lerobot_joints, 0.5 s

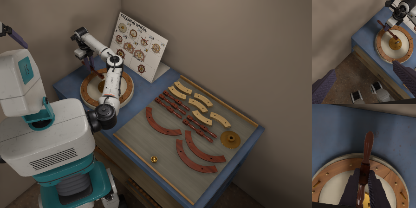R joints 90 29 -85 52 -93 95 -1, 612 -274 111, -1 -1 -100, 41 -91 0, 19. L joints 142 19 -84 66 -55 106 -131, 417 52 529, 27 -25 -93, -23 -95 19, 128. Torso joints 362. Base. Camera -639 -185 1311, 55 -24 -80, -39 -92 0
{"right_j1.pos": 90.4, "right_j2.pos": 28.7, "right_j3.pos": -85.4, "right_j4.pos": 52.1, "right_j5.pos": -92.7, "right_j6.pos": 94.7, "right_j7.pos": -1.1, "right_grip.pos": 15, "left_j1.pos": 141.8, "left_j2.pos": 18.7, "left_j3.pos": -84.2, "left_j4.pos": 66.3, "left_j5.pos": -55.1, "left_j6.pos": 105.7, "left_j7.pos": -130.7, "left_grip.pos": 100, "t1.pos": 361.7, "forward.pos": 0.0, "left.pos": 0.0, "turn_left.pos": 0.0}

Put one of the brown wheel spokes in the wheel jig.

{"right_j1.pos": 89.4, "right_j2.pos": 28.9, "right_j3.pos": -85.6, "right_j4.pos": 52.5, "right_j5.pos": -93.1, "right_j6.pos": 93.5, "right_j7.pos": -1.0, "right_grip.pos": 0, "left_j1.pos": 141.8, "left_j2.pos": 18.7, "left_j3.pos": -84.2, "left_j4.pos": 66.3, "left_j5.pos": -55.1, "left_j6.pos": 105.7, "left_j7.pos": -130.7, "left_grip.pos": 100, "t1.pos": 361.7, "forward.pos": 0.0, "left.pos": 0.0, "turn_left.pos": 0.0}
